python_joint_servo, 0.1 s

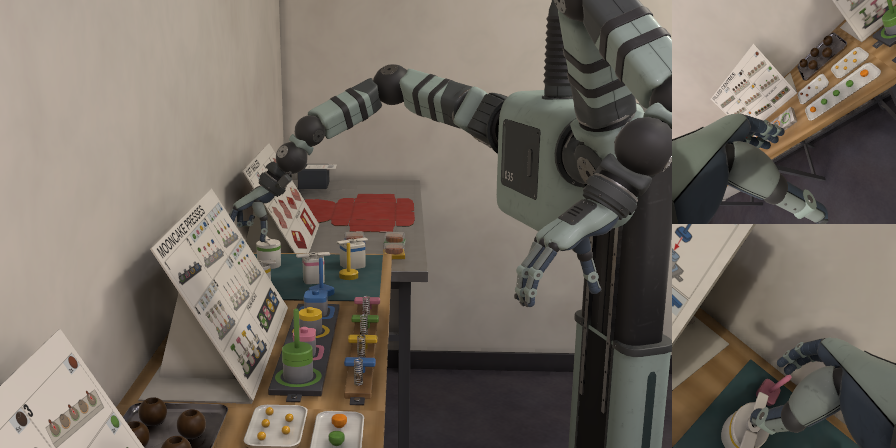R joints 121 61 35 89 28 3 -39, 573 -411 119, 7 23 -97, 95 -33 0, 54, tips 13 6 104, 20 72 105, 6 73 105, -8 34 56. L joints 156 11 -82 126 -62 -16 -48, 307 470 274, 0 0 -100, -100 0 0, 81, tips 13 10 103, 18 -89 104, 3 -89 105, -11 -90 102. Torso joints 807. Base. Camera 805 1329 625, -23 -94 -26, -97 25 -2
right.servo_j([2.109, 1.072, 0.609, 1.548, 0.489, 0.060, -0.676])
right.gripper.move(0.054)
right.move_thumb(0.013, 0.006, 0.104)
right.move_index(0.020, 0.072, 0.105)
right.move_middle(0.006, 0.073, 0.105)
right.move_ring(-0.008, 0.034, 0.056)
left.servo_j([2.731, 0.186, -1.437, 2.192, -1.085, -0.276, -0.841])
left.gripper.move(0.081)
left.move_thumb(0.013, 0.010, 0.103)
left.move_index(0.018, -0.089, 0.104)
left.move_middle(0.003, -0.089, 0.105)
left.move_ring(-0.011, -0.090, 0.102)
torso.move(0.807)
base.move(0.000, 0.000, 0.000)

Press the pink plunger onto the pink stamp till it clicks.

right.servo_j([1.992, 0.990, 0.628, 1.330, 0.409, -0.059, -0.689])
right.move_ring(-0.008, 0.034, 0.055)
left.servo_j([2.731, 0.188, -1.437, 2.193, -1.085, -0.275, -0.843])
